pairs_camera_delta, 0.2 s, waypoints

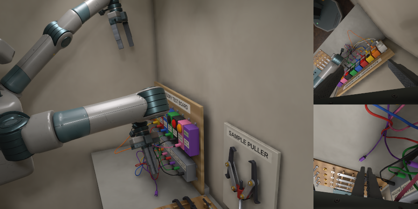R -10 295 1178, 31 94 -17, 85 -19 49, 7. L -156 -304 1364, 28 94 21, 28 -29 92, 128. Base. Camera 1572, -6 -96 -28

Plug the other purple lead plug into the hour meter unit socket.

R: position x=+3 y=+51 z=-2 rotation rx=+2.7 ry=+10.2 rz=+3.8 grip=+25 | L: position x=+0 y=+0 z=+0 | base forward=+0 left=+0 turn_left=+0.0
